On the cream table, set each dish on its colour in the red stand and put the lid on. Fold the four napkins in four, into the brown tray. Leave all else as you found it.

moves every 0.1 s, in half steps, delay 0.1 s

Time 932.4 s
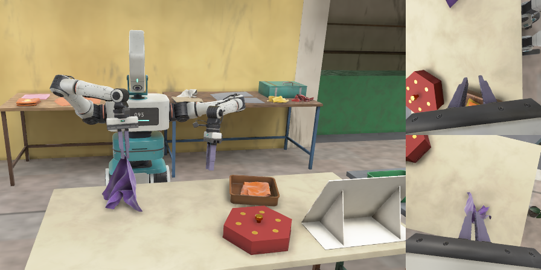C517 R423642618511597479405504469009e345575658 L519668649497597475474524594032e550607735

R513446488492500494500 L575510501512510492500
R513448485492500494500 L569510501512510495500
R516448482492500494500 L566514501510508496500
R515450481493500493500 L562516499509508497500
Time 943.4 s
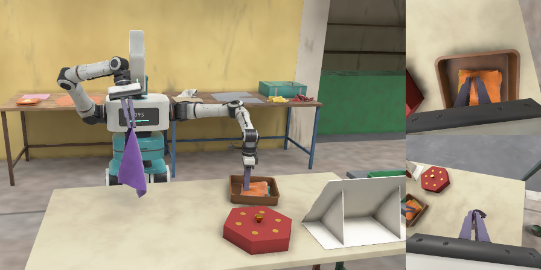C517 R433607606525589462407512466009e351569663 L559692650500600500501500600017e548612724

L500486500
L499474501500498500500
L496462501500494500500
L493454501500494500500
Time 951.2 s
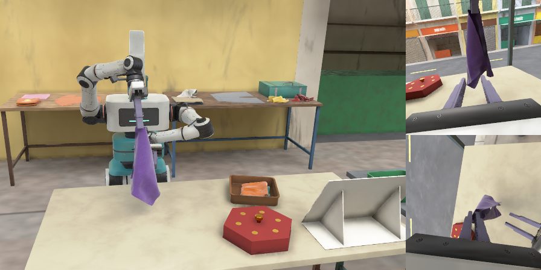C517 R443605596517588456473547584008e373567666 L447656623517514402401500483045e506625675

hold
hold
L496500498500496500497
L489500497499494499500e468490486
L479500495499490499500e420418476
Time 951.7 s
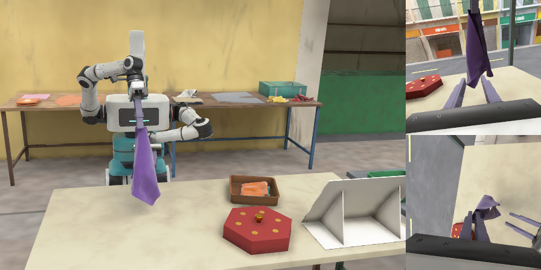C517 R443605596517588456473547584008e373567666 L446656623519513403402500481045e503624673

L478496491497484497500e389384477
L476494489497480497489e380404491
L475496491496478498484e384434501
L474496489496478498500e396464506
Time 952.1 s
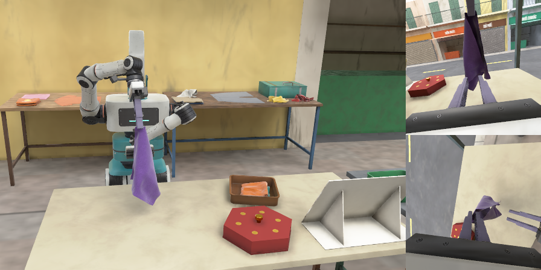C517 R443605596517588456473547584008e373567666 L440655621532509406405501468026e477604671

L474496489496478498500e419486507
L483498491499486499500e450496505
L493500495500494500500
hold
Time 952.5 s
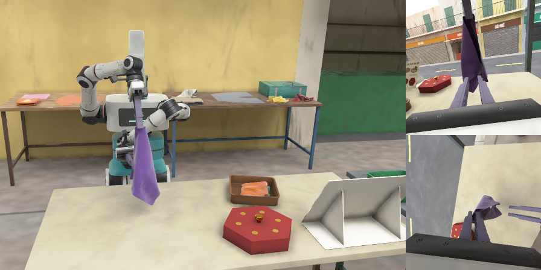C517 R443605596517588456473547584008e373567666 L437655619543506410410501457026e465602672

hold
hold
hold
hold
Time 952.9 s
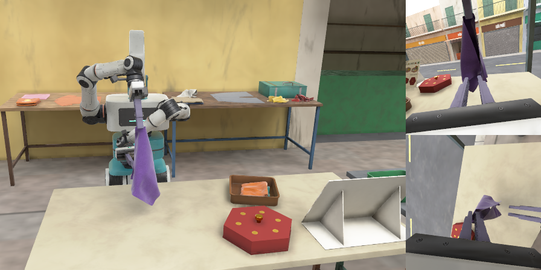C517 R443605596517588456473547584008e373567666 L437655619543507410410501457026e465602672

L499500499
L499498496
L497498491500502500500
L496498484497504500500
L497498479496504498500
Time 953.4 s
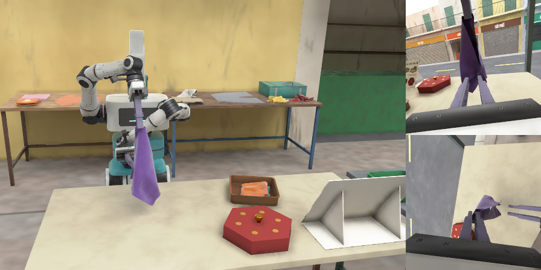C517 R443605596517588456473547584008e373567666 L436655617541506409409500459026e465602672

L497498476497504500500
L497498476499504499500
L501498477499502499500
L502500482
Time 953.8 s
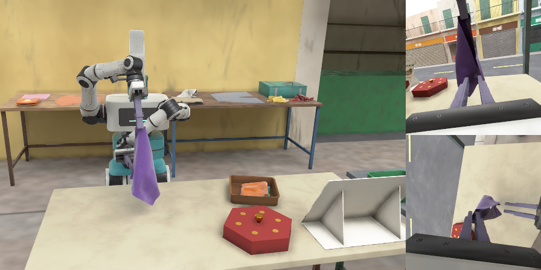C517 R443605596517588456473547584008e373567666 L436654612539504408408500461026e466602672

L505502482
L506500483e504494502
L508500485e504494502
L505500485e506496500
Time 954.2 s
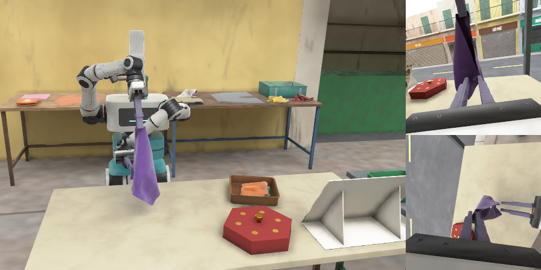C517 R443605596517588456473547584008e373567666 L437654608539504408408500461026e467602672

L505500485e503498500
L505500485
L503500486
L505500487
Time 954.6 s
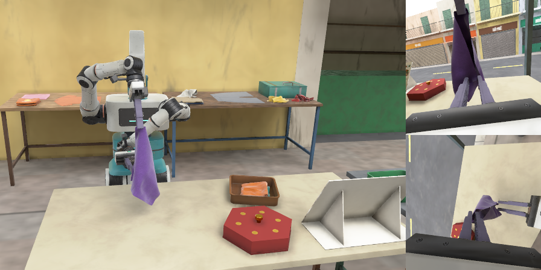C517 R443605596517588456473547584008e373567666 L438654605539504408408500461026e467602672

L505500487
L503500489500502500497
L502500493500502500508
L502500496
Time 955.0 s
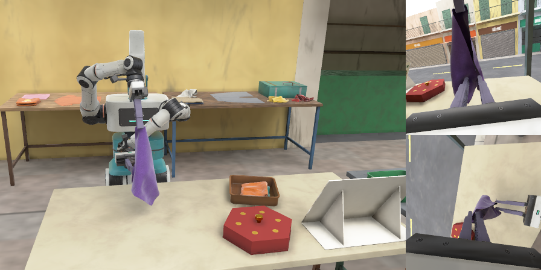C517 R443605596517588456473547584008e373567666 L439654602539504408408500461023e469602672

hold
hold
hold
hold
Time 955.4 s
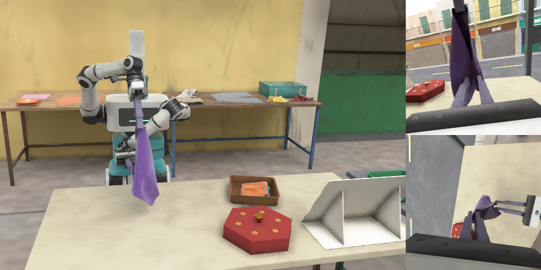C517 R443605596517588456473547584008e373567666 L439654602539504408408500461024e469602672

L500500500
hold
hold
hold
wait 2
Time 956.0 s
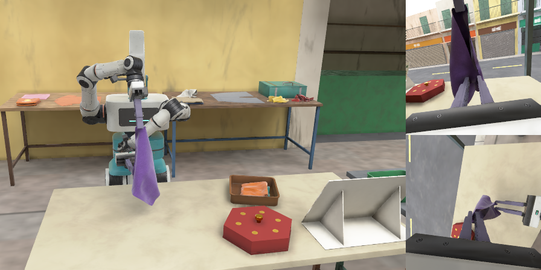C517 R443605596517588456473547584008e373567666 L439654602539504408408500461024e469602672

hold
hold
L500500500500500500496
hold
Le506508497
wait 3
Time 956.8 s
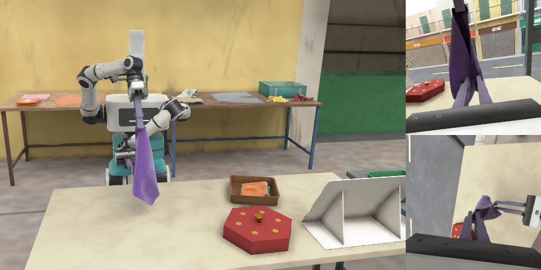C517 R443605596517588456473547584008e373567666 L439654602539504408408500461020e470603671

L500500500500500500496
L499500499
L499500499499498501495
L499500499
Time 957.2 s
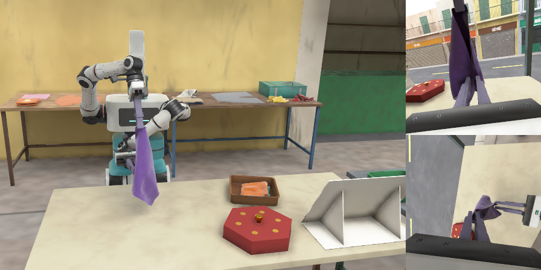C517 R443605596517588456473547584008e373567666 L439654602539504408408500461011e469603671

L499500499500500500497
L499500499
L499500499500500500495
L497500497
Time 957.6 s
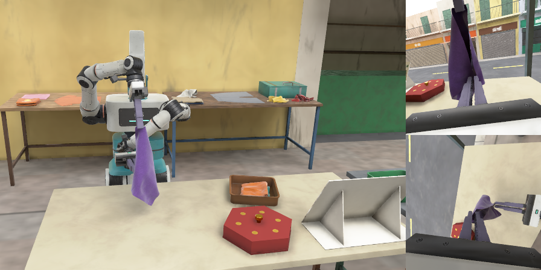C517 R443605596517588456473547584008e373567666 L438654601539504408408500461002e469603671

hold
hold
L501500499
hold
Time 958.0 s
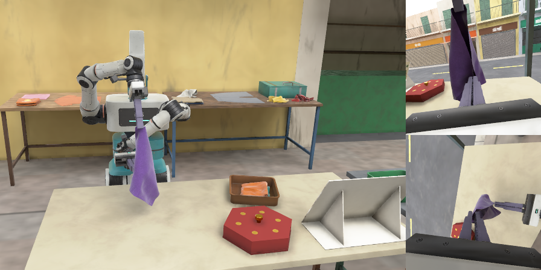C517 R443605596517588456473547584008e373567666 L438654601539504408408500461002e469603671

hold
hold
hold
hold
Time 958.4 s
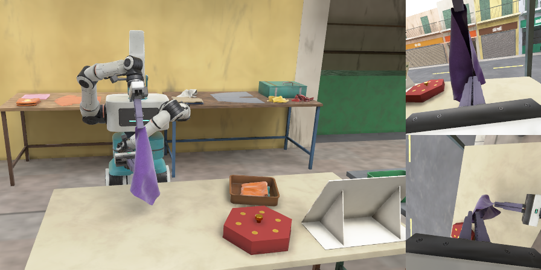C517 R443605596517588456473547584008e373567666 L438654601539504408408500461002e469603671

hold
hold
hold
hold
hold
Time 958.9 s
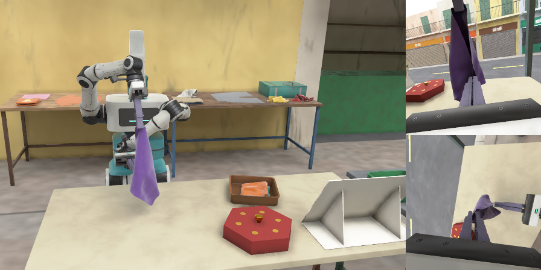C517 R443605596517588456473547584008e373567666 L438654601539504408408500461002e469603671

R499502501 L503498503501502499500
R497504506501500499500 L508496506506506500500
R491506511503500497500 L515492510511512500500
R490510515504500499500 L522488515518516499500
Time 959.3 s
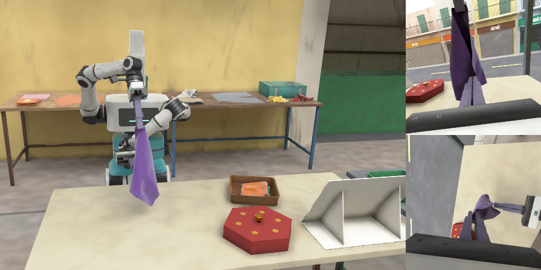C517 R442606597518589457474546585008e370567666 L440653602535508407406502465002e474600672

R488512517506500497500e477490505 L528486518521518499500
R487512518506500497500 L529486519521520499500
R484512518506500497500 L528486521521520499500
R484514518507500499500 L526486522523522498500
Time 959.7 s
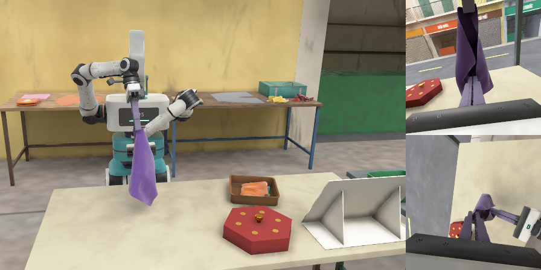C517 R439609601519590461475543587008e365565667 L446650607521523405402506480002e491589678

R485514516507500499500 L525486521523522495500e577454554
R485514516507500499500 L525484521520522492500e571456559
R482514516509500497500 L525482521519524491500e570462563
R481516518509500497500 L522482521520526489500e567466569
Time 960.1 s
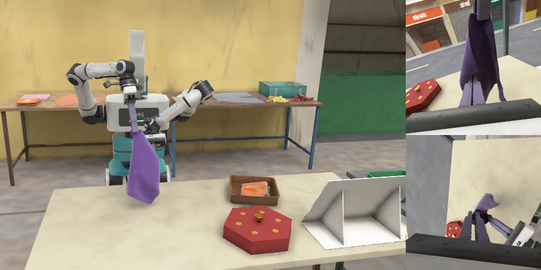C517 R436612604521592466475539589008e359565667 L452647611506537407401513499002e508579691

R481518518509500497500 L522482521520526489500e560470573
R480516516509500497500 L522484521520524489500e554476573
R481516515509500497500 L522482521519524488500e553488568
R482516516507500499500 L523482522519526488500e551496564
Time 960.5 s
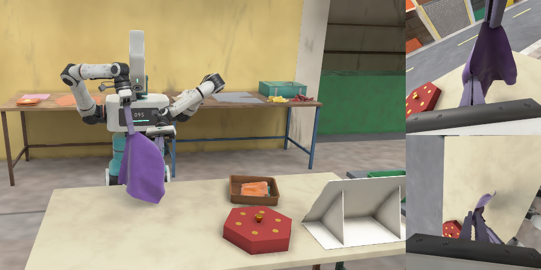C517 R431616608523593471476534591008e353566666 L456643616492551414404520521002e520575707

R481516518507500499500 L523482522520526489500e546500561
R481516518509500497500 L522482523520526489500e538506552
R481516515509500497500 L519484523519526488500e534512542
R484516518507500499500 L516484520516528488500e531520531
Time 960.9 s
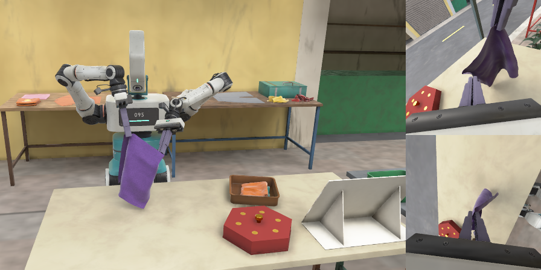C517 R427619611524594477477529593008e347566666 L461639621481563425412523542002e530576719

R486516521508500500500 L512486522515530489500e529522522
R488514519507500499500 L508488523513532491500
R487514518507500499500 L505490523512532492500
R486514521506500500500 L502492523510532490500
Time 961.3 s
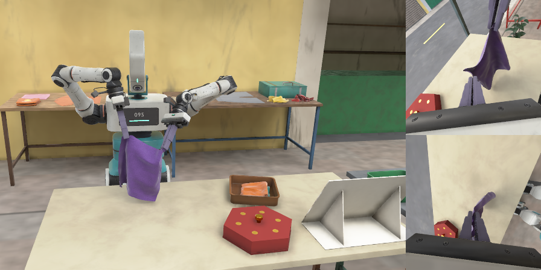C517 R424622616525595482477524594008e343567666 L463635626469572438426523563002e536581723

R486514521506500500500 L502490523510532490500
R489514521507500499500 L502490523512532492500
R488514519507500499500 L505490523510532493500
R488514519506500500500 L505490523510532493500
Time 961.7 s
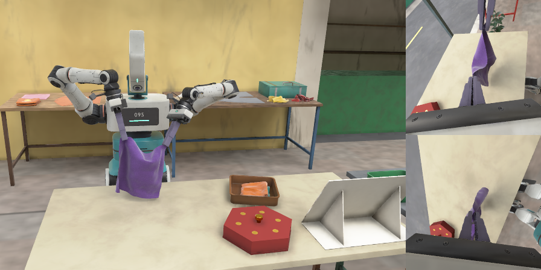C517 R422626620525596486478520595008e339568666 L464633631460578452445521580002e538586721

R488514522506500500500 L505488523510532490500e496502487
R488514522507500499500 L505488523510532490500e492498486
R488514519507500499500 L503488521510530493500e494500484
R489512518 L505490520509528495500e494500484
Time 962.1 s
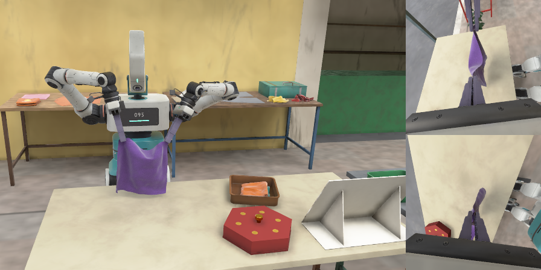C517 R419629625526596490478516596008e335569667 L465630636456584468466517593002e537587718

R492508512503500500500 L504494516507522496500
R494504508503500500500 L502496511504512496500
L501498504501506499500
L500498500500502500500
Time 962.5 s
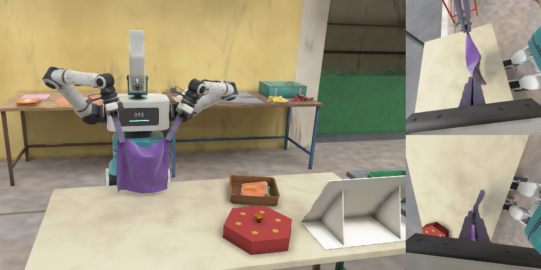C517 R418630627526596492478514597008e334569667 L466629639454586476478514596002e536587716

hold
hold
R500502500
hold
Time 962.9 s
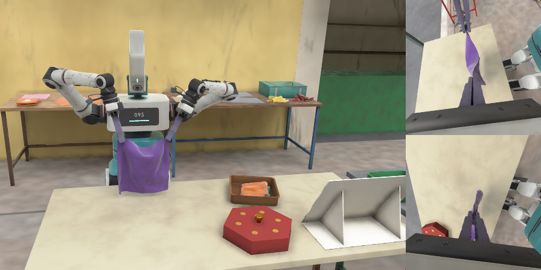C517 R418630627526596492478514596008e334569667 L466629638454586477478514596002e536587716

R500500500
hold
hold
hold
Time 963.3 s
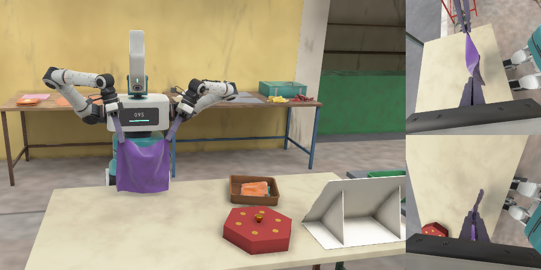C517 R418630627526596492478514597008e334570667 L466629638454586476477514596002e536587716

hold
hold
hold
hold
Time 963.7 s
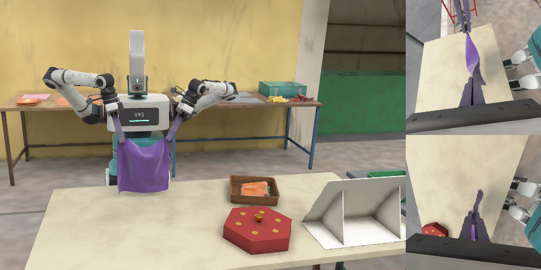C517 R418630627526596492478514597008e334569667 L466629638454586476477514596002e536587716

hold
hold
hold
hold
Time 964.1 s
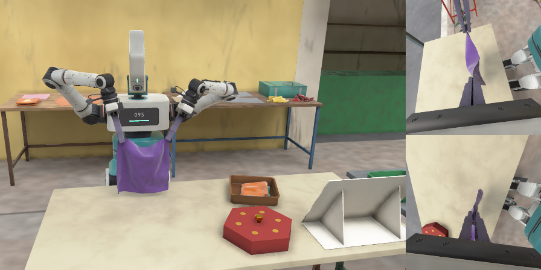C517 R418630627526596492478514597008e334569667 L466629638454586476477514596002e536587716

hold
hold
hold
hold
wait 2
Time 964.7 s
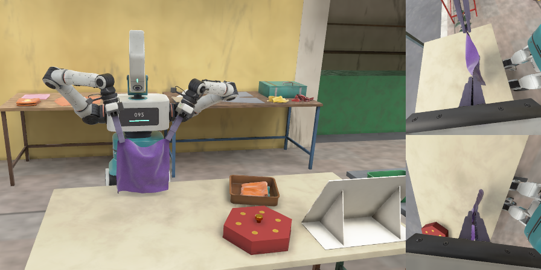C517 R418630627526596492478514597008e334569667 L466629638454586476477514596002e536587716

hold
hold
hold
R498502504 L501502504
R494504508 L504506510
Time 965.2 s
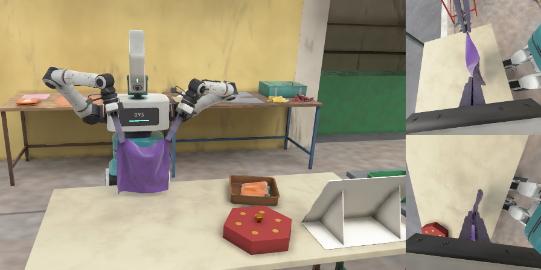C517 R418630627526596492478514597008e333569667 L466629639454586476477514596002e536587717

R488506514501500501500 L506510519503500500500
R485510519503500503500 L506512524506500500500
R485514522504500504500 L508516526506500500500
R485516519504500504500 L509518524504500502500
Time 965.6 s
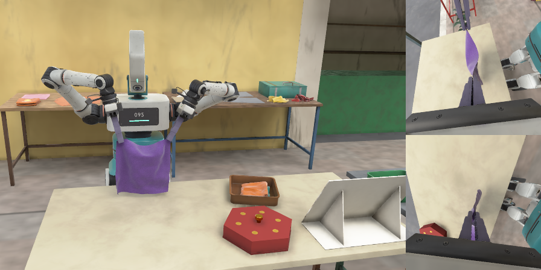C517 R415632631525597493478513597008e331570668 L467632643454586478477512597002e539589719

R488520514506498503500 L506522516506500500500
R494524505506498503500 L504526507507502502500
R499528493506500503500 L503528494
R503528486 L505526485503500500500
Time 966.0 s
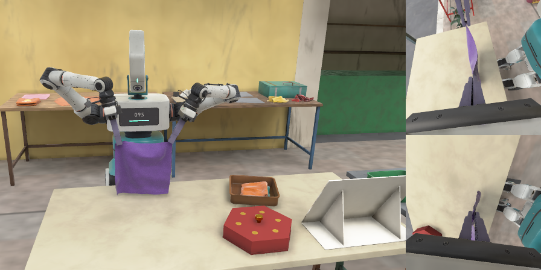C517 R413637633522597497477508597008e331571667 L468637646453587482478508597002e540591719

R505524479 L506524478e495502486
R505522473 L505522473e493500487
R507520472 L505520473e494502484
R508520473 L507522475e495506483
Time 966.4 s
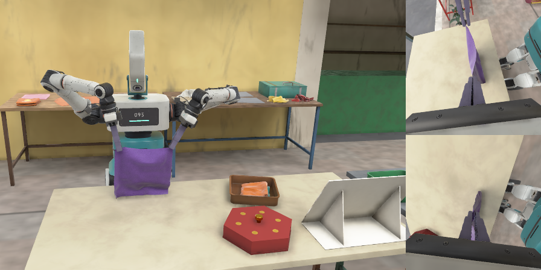C517 R414643627522598498477507597008e333574663 L470642640453587483477507597002e539592716

R507520475 L508522473e496510481
R507524475 L507522475e495508483
R507524475 L507522475e495508483
R505524476 L505524476e495508483
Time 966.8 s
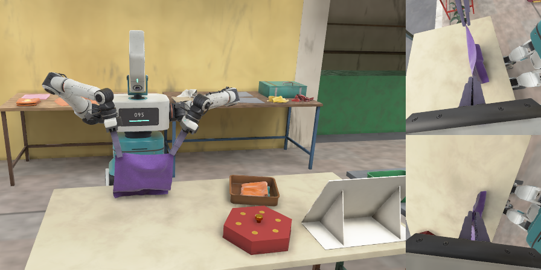C517 R416647622522598498477507597008e336576660 L471647635453587483478507597002e538594712

R505522476 L505524476e495508483
R505524476 L505524476e494506484
R507524475 L507524475
R507524475 L507522475
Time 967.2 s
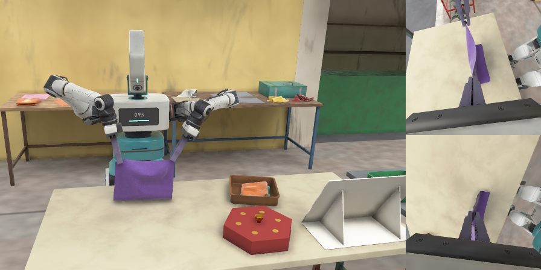C517 R417652617522598498477507597008e339579657 L472652630453587483478507597002e536596708

R507524475 L505522476
R505524476 L505524476
R505522476 L505524476
R505524476 L507524475
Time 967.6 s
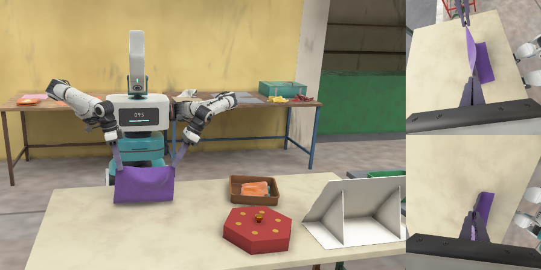C517 R418657611522598498477507597008e342582654 L473657624453587483478507597002e535598704

R507524475 L507522475
R507522475 L507522475
R505522476 L507522475
R505522473 L507524475
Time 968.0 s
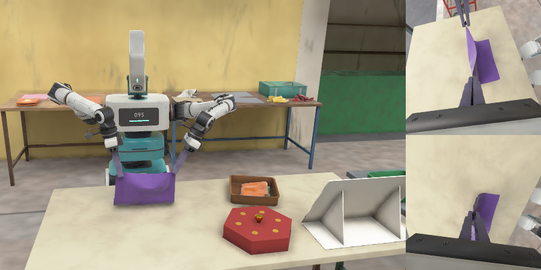C517 R420662606522598498477507597008e345586651 L475662619453587483478507597002e533601700

R505524473 L504522475e488508481
R507522475 L505522473e487510480
R505522476 L505522476e488512481
R505520479 L506520480e489508485
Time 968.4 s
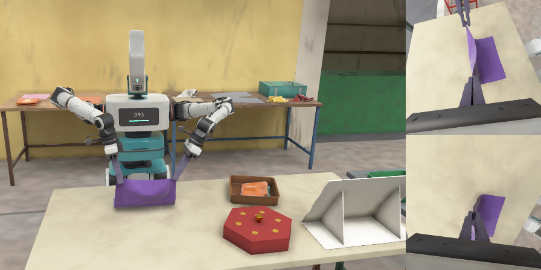C517 R421667600522598498477507597008e349590648 L476667613453587483478507597002e530604695

R505514485 L505514485
R503508489 L502510490
hold
hold
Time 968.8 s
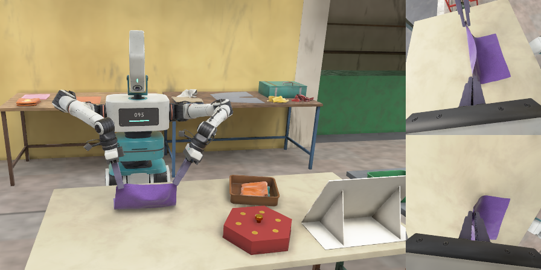C517 R422670597522598498477507597008e351592647 L477670610453587483477507597002e529605694

hold
hold
R500500500501500499500 L501500499
R499500501 L500500500
R497502506500500500500 L497502506
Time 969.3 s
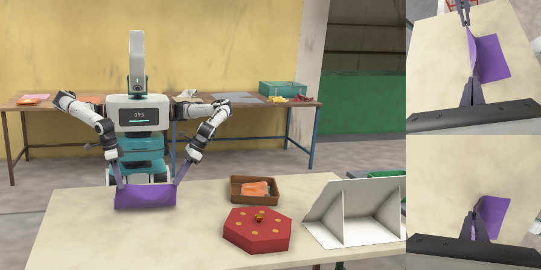C517 R422670597522597498477507597008e350592647 L477670610454587482477508597002e529605694

R495502510497500500500 L495502513499500501500
R494504517 L495504518497500500500
R491506522497500500500 L493504525497500500500
R489506524497500500500 L490506528497500500500
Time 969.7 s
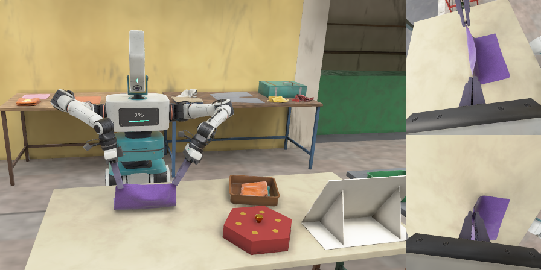C517 R421671600522597497477509597008e347590648 L476671613454587481477509597002e532605697

R489504524497500500500 L492506527497500500500
R489506524497500500500 L492506527497500500500
R489508524496500498500 L490506528496502498500
R489508524496500498500e471500507 L490506528496500498500
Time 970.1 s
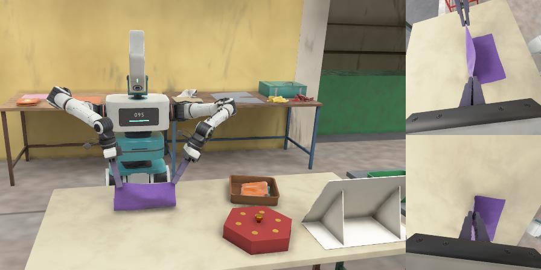C517 R418672605523597494477512597008e342588650 L474672619454586479477512597002e536604702

R491508522496500498500e474502505 L492508527496500498500e511490520
R492510521496500498500e479498506 L493512525497500497500
R492512521494500500500 L493514525496500496500
R491514522494500500500 L492512524496500496500
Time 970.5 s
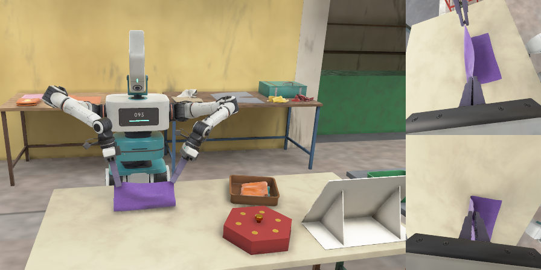C517 R416675610524597490478515596008e337587652 L472674625456586476477515596002e538603706

R491514522496500498500 L492512524496500496500
R492514521496500498500 L492514524495500494500
R492512521494500500500 L492514524496500493500
R492514521494500500500 L493514525497500494500
